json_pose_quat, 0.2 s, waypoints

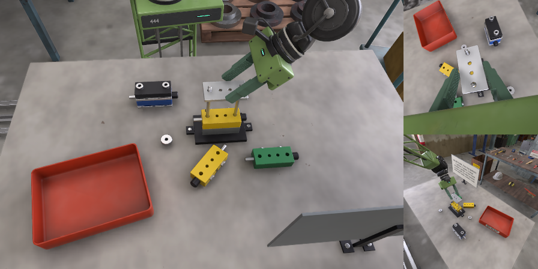R 811 48 163, -8 -66 -74, -99 12 0, 51. Base. Camera 1205 -108 638, -52 13 -85, 21 98 3
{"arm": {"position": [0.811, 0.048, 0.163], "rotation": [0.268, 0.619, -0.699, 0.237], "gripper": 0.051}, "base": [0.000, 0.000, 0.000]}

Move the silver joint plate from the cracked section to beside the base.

{"arm": {"position": [0.810, 0.048, 0.194], "rotation": [0.269, 0.619, -0.699, 0.238], "gripper": 0.041}}
